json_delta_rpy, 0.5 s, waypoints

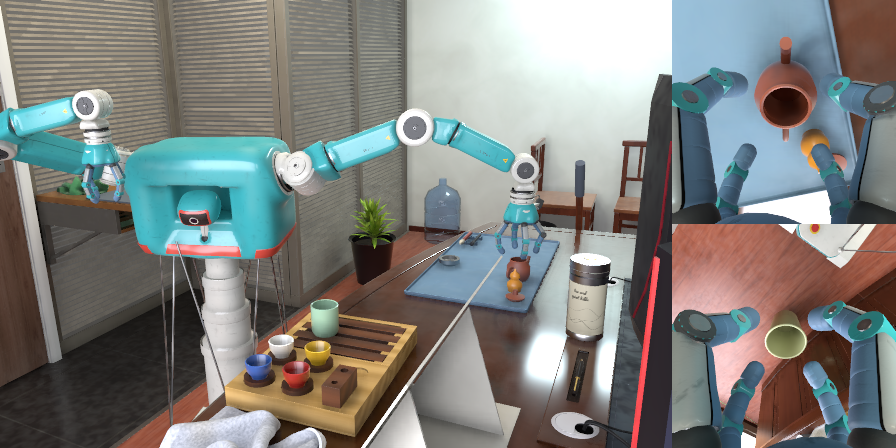R 310 -137 280, -1 0 -100, 24 97 0, 51, tips 0 -32 123, 32 0 123, 0 32 123, -32 0 123. L 7 839 85, 0 0 -100, -18 98 0, 71, tips 0 42 123, 42 0 123, 0 -42 123, -42 0 123. Base. Camera 1514 714 564, -94 -22 -26, -22 97 -3

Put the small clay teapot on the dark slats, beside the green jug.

{"right": {"position": {"x": 0.3, "y": -0.2, "z": -0.1}, "thumb": {"thumb_x": 0.0, "thumb_y": 0.2, "thumb_z": 0.6}, "index": {"index_x": 0.3, "index_y": 0.0, "index_z": 0.1}, "middle": {"middle_x": 0.0, "middle_y": 0.3, "middle_z": 0.1}, "ring": {"ring_x": -0.3, "ring_y": 0.0, "ring_z": 0.1}}, "left": {"position": {"x": 1.5, "y": 0.9, "z": -47.0}, "rotation": {"roll": 0.5, "pitch": 0.4, "yaw": 0.4}, "thumb": {"thumb_x": 0.0, "thumb_y": 0.2, "thumb_z": 0.0}, "index": {"index_x": 0.3, "index_y": 0.0, "index_z": 0.0}, "middle": {"middle_x": 0.0, "middle_y": -0.3, "middle_z": 0.0}, "ring": {"ring_x": -0.3, "ring_y": 0.0, "ring_z": 0.0}}}
